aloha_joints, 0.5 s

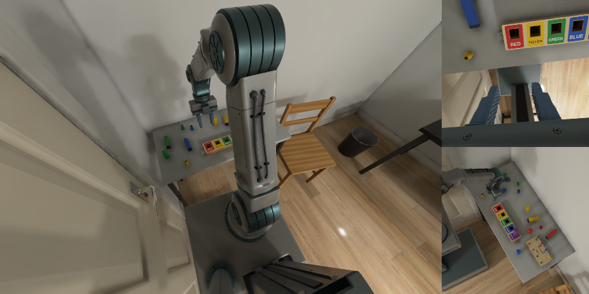R joints -1 20 3 109 -1 61 3, 480 31 255, -18 -1 -98, 4 -100 0, 44. Torso joints 594. Base. Head -19 55. Camera -9 127 775, 54 -18 -82, -32 -95 0
[-0.024, 0.357, 0.058, 1.902, -0.020, 1.069, 0.054, 0.40, 0.594, 0.000, 0.000, 0.000, -0.330, 0.966]

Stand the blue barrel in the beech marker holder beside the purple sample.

[-0.124, 0.801, 0.086, 1.510, -0.023, 1.237, 0.124, 0.40, 0.594, 0.000, 0.000, 0.000, -0.330, 0.966]
